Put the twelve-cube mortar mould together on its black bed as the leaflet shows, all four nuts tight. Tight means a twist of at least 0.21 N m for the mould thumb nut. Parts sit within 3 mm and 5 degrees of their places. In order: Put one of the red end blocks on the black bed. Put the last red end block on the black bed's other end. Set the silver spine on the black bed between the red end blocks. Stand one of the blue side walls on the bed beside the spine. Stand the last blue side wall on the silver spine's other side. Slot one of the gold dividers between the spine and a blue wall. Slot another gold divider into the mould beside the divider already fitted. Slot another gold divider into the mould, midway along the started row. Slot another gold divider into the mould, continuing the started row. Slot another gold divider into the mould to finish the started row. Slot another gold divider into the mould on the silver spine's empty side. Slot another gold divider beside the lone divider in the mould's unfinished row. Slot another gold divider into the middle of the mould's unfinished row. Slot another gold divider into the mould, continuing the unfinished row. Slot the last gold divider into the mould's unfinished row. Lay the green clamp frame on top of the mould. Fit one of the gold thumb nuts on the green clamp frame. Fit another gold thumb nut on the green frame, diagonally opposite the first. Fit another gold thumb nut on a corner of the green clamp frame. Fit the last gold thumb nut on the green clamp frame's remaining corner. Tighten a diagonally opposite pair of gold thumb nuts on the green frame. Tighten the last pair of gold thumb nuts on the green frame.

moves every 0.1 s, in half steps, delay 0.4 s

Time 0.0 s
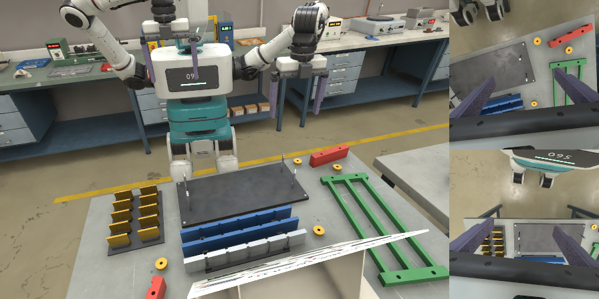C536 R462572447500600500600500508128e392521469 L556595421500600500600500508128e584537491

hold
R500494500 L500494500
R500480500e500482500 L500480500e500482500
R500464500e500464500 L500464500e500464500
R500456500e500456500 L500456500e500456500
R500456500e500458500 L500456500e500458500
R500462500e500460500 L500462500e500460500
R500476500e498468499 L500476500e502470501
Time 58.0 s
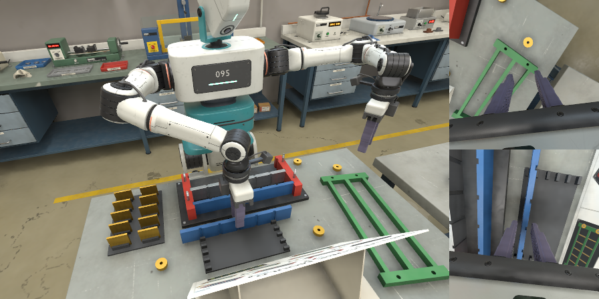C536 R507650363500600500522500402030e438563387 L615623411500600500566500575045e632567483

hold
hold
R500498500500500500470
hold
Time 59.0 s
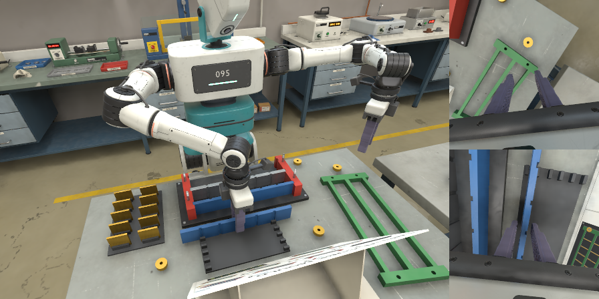C536 R507654363500600500522500402021e439565387 L615623411500600500566500575045e632567483

R500468500
R502446501
R502428514
R501422533
R500422550e486448512
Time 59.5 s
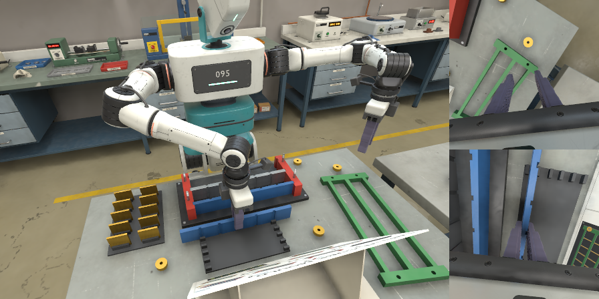C536 R507653363500600500522500402012e438565387 L615624411500600500566500575045e632567483

R500430570e488450513
R501442583e488456513
R501454590
R501470596
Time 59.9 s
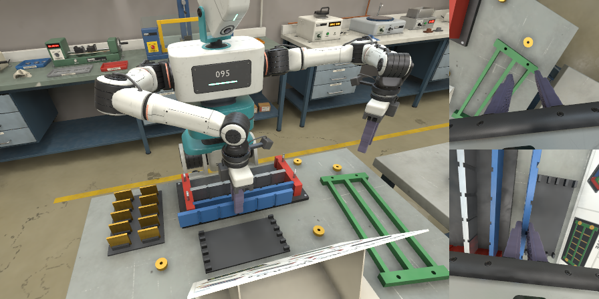C536 R507638368501600500522499402012e436558388 L615624411500600500566500575045e632567483

R502484598
R502494598
R502496598
R501498590e523478509
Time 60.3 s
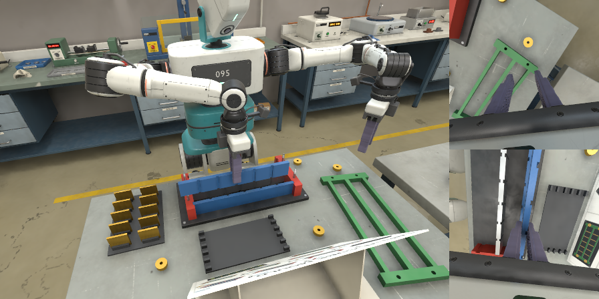C536 R507627387501600499522499402012e433548391 L615623411500600500566500575045e632567483

R502502574e524482508
R502512551e520494503
R501524526e514506498
R500534510e512514494
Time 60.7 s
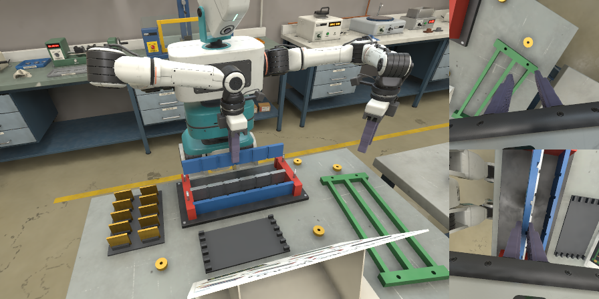C536 R507626409500600499522499402012e435543393 L615624411500600500566500575045e632567483

R500538503e510518493
R500534500e509516494
R500522500e505510496
R500510500
